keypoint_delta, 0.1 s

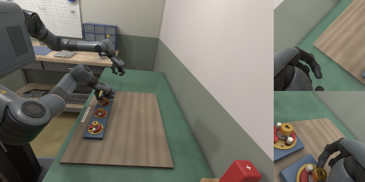R -146 462 655, 2 100 1, 93 -3 38, 9, tips 13 28 107, 25 63 109, 6 45 63, -14 43 56. L -96 404 897, 0 100 0, -97 0 25, 5, tips 17 -31 107, 25 -62 109, 6 -43 74, -13 -40 67. Base. Camera 512, 5 51 86, 100 -10 0

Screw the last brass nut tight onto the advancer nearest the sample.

R500501499508499504493499493t508516493i499483490m500500500r500500500 L500500499496499501504499499t500500500i500500500m500500500r500500500 B500500500
